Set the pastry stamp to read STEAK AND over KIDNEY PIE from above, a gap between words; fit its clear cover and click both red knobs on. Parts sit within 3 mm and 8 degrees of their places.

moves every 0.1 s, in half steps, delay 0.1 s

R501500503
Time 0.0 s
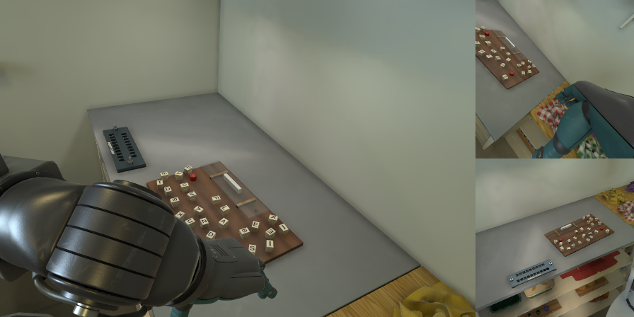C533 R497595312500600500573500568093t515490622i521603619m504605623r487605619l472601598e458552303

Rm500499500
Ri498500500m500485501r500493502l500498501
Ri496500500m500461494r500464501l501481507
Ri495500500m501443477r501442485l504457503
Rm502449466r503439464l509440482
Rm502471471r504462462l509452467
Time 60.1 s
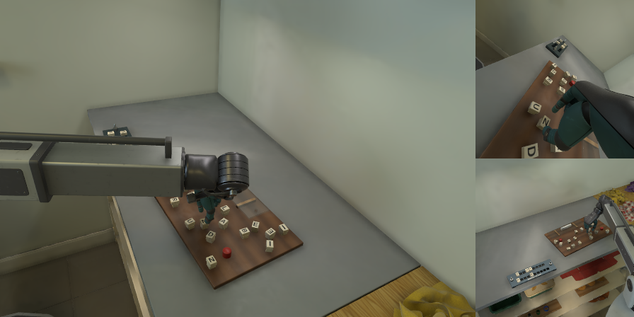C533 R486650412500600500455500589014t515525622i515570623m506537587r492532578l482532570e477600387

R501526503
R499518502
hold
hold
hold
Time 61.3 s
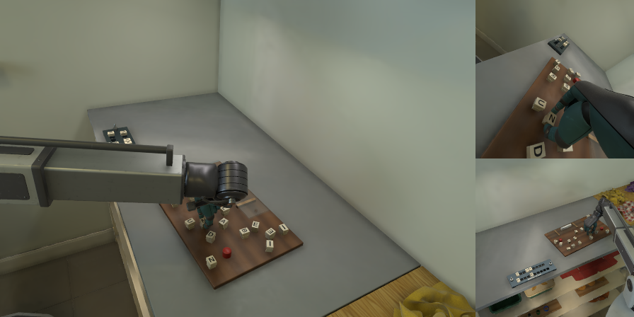C533 R486654413500600500455500589007t515529622i515565622m506537587r492532578l482532570e477603387

Rt501505498i501496500m500499499r500499499l501500500
Rt501511496i501490498m500498496r500499496l501499497
R502498501t501514495i502485497m500498496l502499496
R498484504m500498496r500499496
R492466512501504498500t501513496m500498496r500499496l502499496
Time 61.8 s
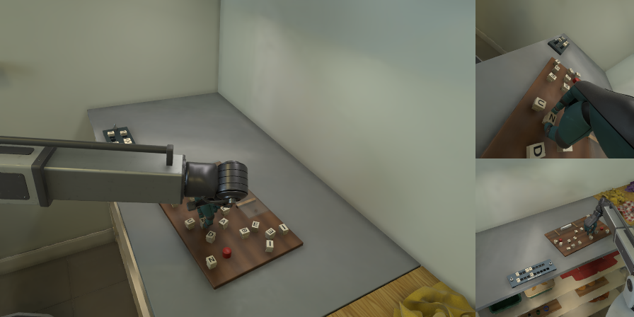C533 R486654413500600500455500589003t515531621i515564623m506535583r492531575l483531567e477603387

R468460541502520495500t501514496m500498496r500499496l501499496
R442462570501538492500m500499496r500499496l501499496
R423474592501548494500t502515495m500499496r500499496l501499496
R417490601501552498500m500499496r500499496l501500497
R417498605502554501500m500499496r500499496
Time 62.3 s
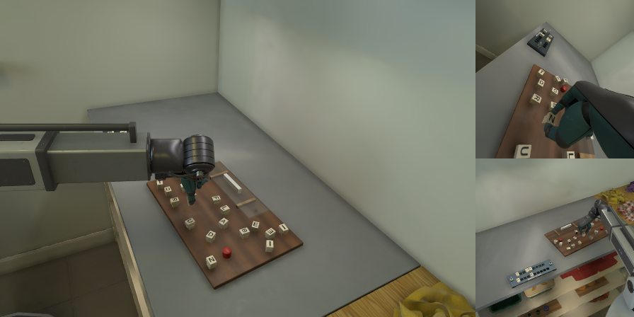C533 R473645428505600500482501598003t515530622i516563622m506532577r492529570l484530561e458595395

R417500605502554501500m501499496r500499496l500501499
R417502605502554501500
R417502605502554501500m500500497r500500496l500501499
R417502605504554502500
R414502606504554502500
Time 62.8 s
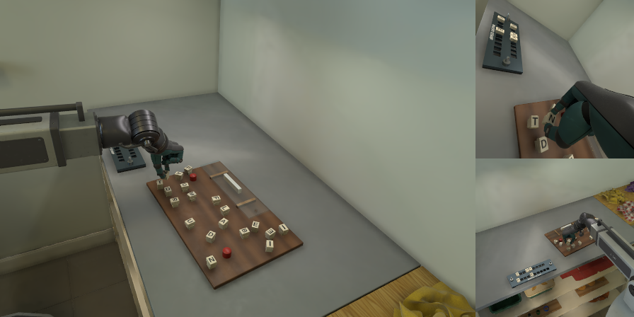C533 R451645456503600499531500595002t515530622i516563622m507532572r492528566l483531558e425595416

R414502606502554501500m500501498r499501497l500500499
R416500607502554501500
R420500604504554502500
R418502603504554502500
R427510594504550502500
